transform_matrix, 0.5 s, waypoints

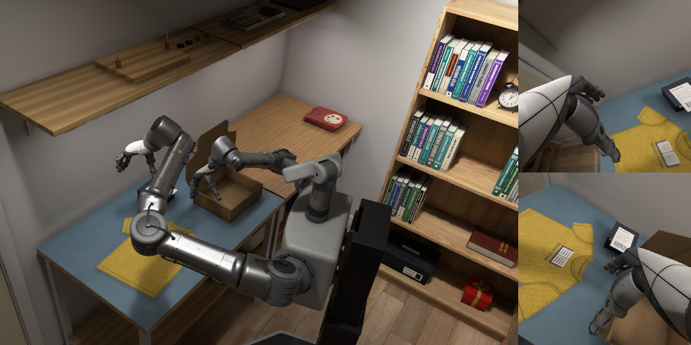R 518 -255 937, -27 24 -93, 93 -17 -31, 104, tips 9 -10 133, 25 112 135, 7 113 135, -11 113 131. L 684 -56 1151, 0 0 -100, -100 0 0, 104, tips 9 10 133, 25 -112 135, 6 -113 135, -11 -113 131. Base. Camera -13 1072 2161, 19 -78 -60, -95 -31 10
right matrix: 0.232 0.934 -0.270 0.518 0.956 -0.167 0.243 -0.255 0.182 -0.315 -0.932 0.937; gripper: 0.104; thumb: 0.009 -0.010 0.133; index: 0.025 0.112 0.135; middle: 0.007 0.113 0.135; ring: -0.011 0.113 0.131
left matrix: 0.000 -1.000 -0.002 0.684 -1.000 0.000 0.003 -0.056 -0.003 0.002 -1.000 1.151; gripper: 0.104; thumb: 0.009 0.010 0.133; index: 0.025 -0.112 0.135; middle: 0.006 -0.113 0.135; ring: -0.011 -0.113 0.131
base: 0.000 0.000 0.000

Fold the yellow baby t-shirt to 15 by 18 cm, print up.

right matrix: 0.166 0.976 -0.139 0.511 0.986 -0.164 0.022 -0.110 -0.001 -0.141 -0.990 0.932
left matrix: 0.000 -1.000 -0.002 0.684 -1.000 0.000 0.003 -0.057 -0.003 0.002 -1.000 1.151
